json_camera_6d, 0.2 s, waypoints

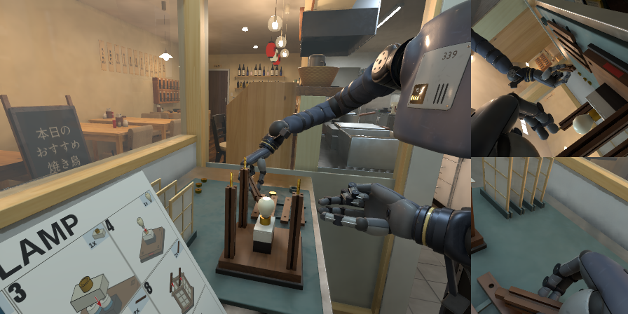R 60 100 829, 2 100 -6, -98 1 -18, 15, tips 15 30 124, 24 60 125, 6 60 125, -10 42 56, -22 42 51. L 171 102 458, -97 -5 24, -25 16 -96, 36, tips 15 -22 125, 24 -72 126, 6 -72 125, -10 -40 66, -21 -39 60. Base. Camera 380, 2 -97 -24
{"right": {"position": [0.060, 0.100, 0.829], "rotation": [0.182, -0.063, -0.981, -0.983, 0.010, -0.183], "gripper": 0.015, "thumb": [0.015, 0.030, 0.124], "index": [0.024, 0.060, 0.125], "middle": [0.006, 0.060, 0.125], "ring": [-0.010, 0.042, 0.056], "little": [-0.022, 0.042, 0.051]}, "left": {"position": [0.171, 0.102, 0.458], "rotation": [-0.005, 0.986, 0.167, -0.249, 0.161, -0.955], "gripper": 0.036, "thumb": [0.015, -0.022, 0.125], "index": [0.024, -0.072, 0.126], "middle": [0.006, -0.072, 0.125], "ring": [-0.010, -0.040, 0.066], "little": [-0.021, -0.039, 0.060]}, "base": [0.000, 0.000, 0.000]}

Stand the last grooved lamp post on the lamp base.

{"right": {"position": [0.068, 0.097, 0.818], "rotation": [0.322, -0.013, -0.947, -0.945, 0.046, -0.323], "gripper": 0.000, "thumb": [0.016, 0.043, 0.120], "index": [0.023, 0.054, 0.123], "middle": [0.006, 0.052, 0.122], "ring": [-0.011, 0.043, 0.056], "little": [-0.021, 0.040, 0.052]}, "left": {"position": [0.171, 0.102, 0.458], "rotation": [-0.014, 0.987, 0.158, -0.248, 0.149, -0.957], "gripper": 0.035, "thumb": [0.015, -0.022, 0.125], "index": [0.024, -0.072, 0.126], "middle": [0.006, -0.072, 0.125], "ring": [-0.010, -0.040, 0.065], "little": [-0.022, -0.039, 0.059]}, "base": [0.001, 0.000, 0.000]}
